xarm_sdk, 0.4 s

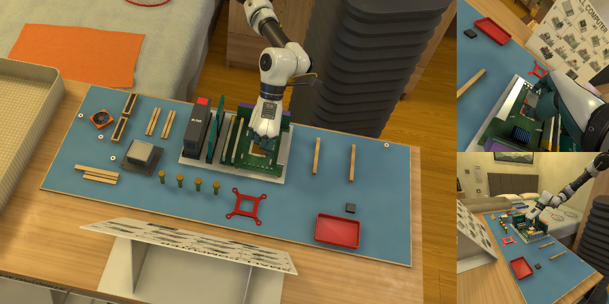R 404 -417 75, 1 1 -100, 94 -34 0, 22, tips 15 21 125, 15 72 126, 6 44 71, -10 40 63, -21 39 57. Base. Camera 1094 -677 1113, -54 12 -83, 15 99 5
arm.set_servo_cartesian([403.6, -417.5, 75.3, 179.8, -1.0, 70.3])
arm.set_gripper_position(196)
arm.move_thumb(15.2, 21.0, 124.6)
arm.move_index(14.7, 72.4, 125.5)
arm.move_middle(6.4, 43.7, 70.9)
arm.move_ring(-10.0, 40.1, 63.4)
arm.move_little(-21.4, 39.1, 57.1)
base.move(0.0, 0.0, 0.0)

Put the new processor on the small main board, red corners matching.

arm.set_servo_cartesian([386.7, -435.0, 52.9, 179.9, -1.2, 70.3])
arm.set_gripper_position(66)
arm.move_thumb(15.3, 25.0, 124.1)
arm.move_index(15.0, 68.4, 125.0)
arm.move_middle(6.3, 43.8, 70.8)
arm.move_ring(-10.1, 40.2, 63.9)
arm.move_little(-21.1, 39.1, 56.9)
base.move(-0.1, 0.0, 0.0)
